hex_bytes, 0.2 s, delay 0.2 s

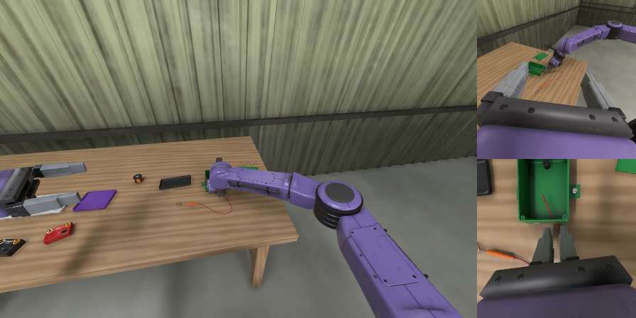R -92 540 506, -16 86 48, 95 0 32, 16. L -386 265 275, 84 19 50, 49 11 -86, 94. Camera 573, 0 59 81, 100 0 0

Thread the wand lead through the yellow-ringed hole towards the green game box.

8337F070C800800800B73800800800800800800000
